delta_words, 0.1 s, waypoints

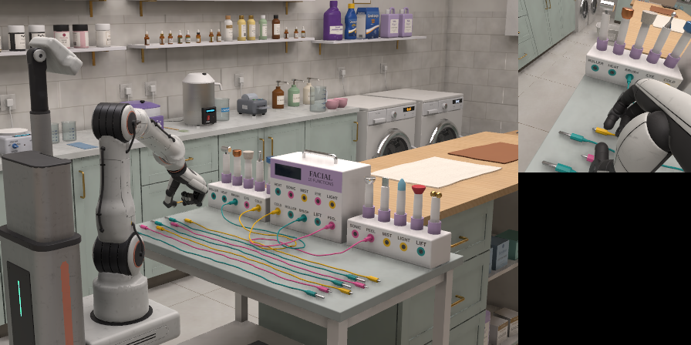R -279 677 2441, -31 91 27, 75 6 66, 13, tips 24 42 155, 25 91 157, 9 62 105, -14 57 94, -30 56 84. Base. Camera 746, 0 22 98, 100 0 0

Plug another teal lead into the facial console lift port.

R left 36 down 30 away 26 ccw 4 tipleft 1 open 1t500500500i500500500m499501500r500500499l500500500 B500500500
